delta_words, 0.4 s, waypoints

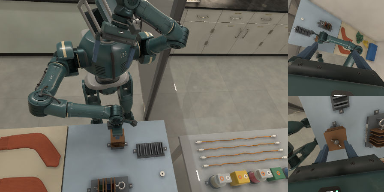R -27 958 395, 3 100 0, 15 -1 -99, 50. L -53 500 470, -20 83 -52, -93 -33 -18, 110. Base. Camera 1153, 10 83 55, 99 -12 0

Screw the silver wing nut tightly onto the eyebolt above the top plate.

R left 30 up 35 away 32 tipnear 5 tipright 17 L left 1 B500500500
